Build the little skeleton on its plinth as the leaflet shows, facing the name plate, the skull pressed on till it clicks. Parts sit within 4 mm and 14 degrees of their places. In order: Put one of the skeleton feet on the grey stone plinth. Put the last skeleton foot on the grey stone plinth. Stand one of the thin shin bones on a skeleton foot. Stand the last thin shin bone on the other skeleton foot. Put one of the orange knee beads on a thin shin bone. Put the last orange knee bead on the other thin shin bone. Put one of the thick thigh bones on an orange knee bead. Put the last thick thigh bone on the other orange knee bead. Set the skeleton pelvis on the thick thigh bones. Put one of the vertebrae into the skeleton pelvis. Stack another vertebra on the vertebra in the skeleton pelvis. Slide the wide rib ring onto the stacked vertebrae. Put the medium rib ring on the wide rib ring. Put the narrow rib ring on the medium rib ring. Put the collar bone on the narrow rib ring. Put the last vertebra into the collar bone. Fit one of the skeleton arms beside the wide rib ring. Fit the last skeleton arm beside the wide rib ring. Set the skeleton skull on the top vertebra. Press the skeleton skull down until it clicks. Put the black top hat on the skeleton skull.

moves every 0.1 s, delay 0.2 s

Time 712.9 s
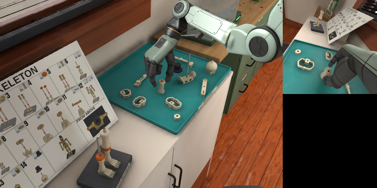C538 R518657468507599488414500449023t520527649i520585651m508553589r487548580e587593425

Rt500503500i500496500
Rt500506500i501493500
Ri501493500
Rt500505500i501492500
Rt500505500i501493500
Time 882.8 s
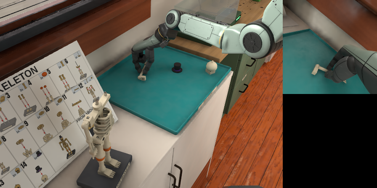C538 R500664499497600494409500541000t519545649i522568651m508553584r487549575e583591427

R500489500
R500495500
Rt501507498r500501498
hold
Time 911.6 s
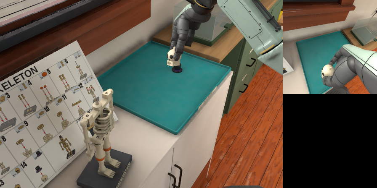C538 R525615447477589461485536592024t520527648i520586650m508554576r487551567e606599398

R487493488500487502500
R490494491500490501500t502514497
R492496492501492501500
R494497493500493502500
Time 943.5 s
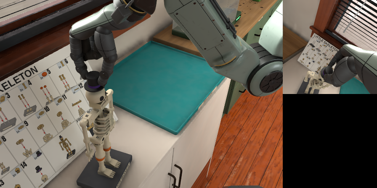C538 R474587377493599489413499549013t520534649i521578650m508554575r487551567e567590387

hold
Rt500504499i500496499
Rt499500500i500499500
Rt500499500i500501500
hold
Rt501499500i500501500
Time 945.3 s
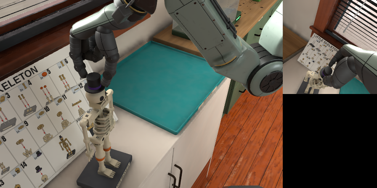C538 R474586377493599489413499549023t520527649i520586650m508553586r487548579e566590387

R501491501m500500502
R501494501
Rm500500502
hold
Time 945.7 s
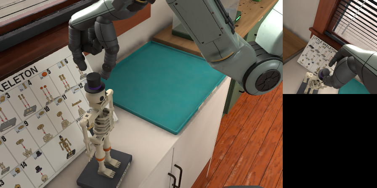C538 R474582377493599489413499549023t520527649i520586650m508553588r487548580e564589387

hold
R502494504501502501500t500497500i500503500
R504488509502504502500t500493500i500506500
R508485518503506503500t500490500i500509500
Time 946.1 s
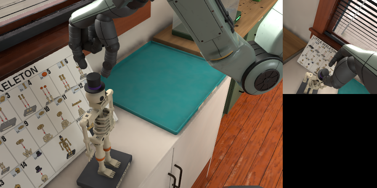C538 R475580378492599489414498550024t520527649i520586650m508553590r487548580e563589386

R513485527504508504500t500489500i500511500
R517485537505510505500t500490500i500510500
R519485543505512506500i500506500
R519487545505513506500
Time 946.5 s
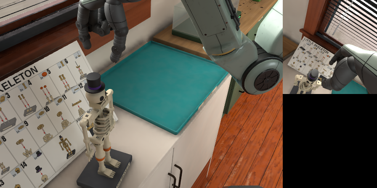C538 R480573390485599496421490560042t519515649i520598650m508553590r487548580e565589388

R519489545506512506500
R517491539506511505500
R514492532505509504500
R509494523503506503500
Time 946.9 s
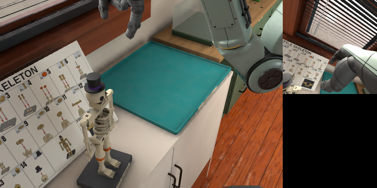C538 R487568410476597507434478572046t520512649i520600650m508553590r487548580e571592392

R505497514502504502500
R503499507
R501499502501501500500
hold
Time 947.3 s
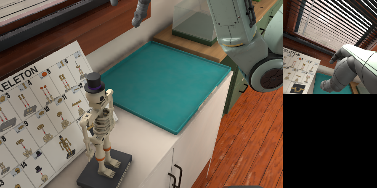C538 R490566417473596511440474575046t520512649i520600650m508553590r487548580e573593394

hold
hold
hold
hold
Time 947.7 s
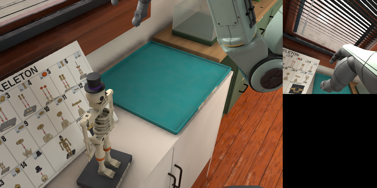C538 R490566417473596512440474575046t520512649i520600650m508553590r487548580e572593394

hold
hold
hold
hold
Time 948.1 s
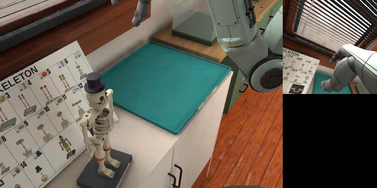C538 R490566417473596512440474575046t520512649i520600650m508553590r487548580e572593394

hold
hold
hold
hold
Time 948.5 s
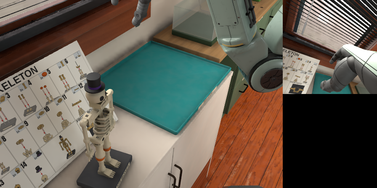C538 R490566417473596512440474575046t520512649i520600650m508553590r487548580e572593394

done
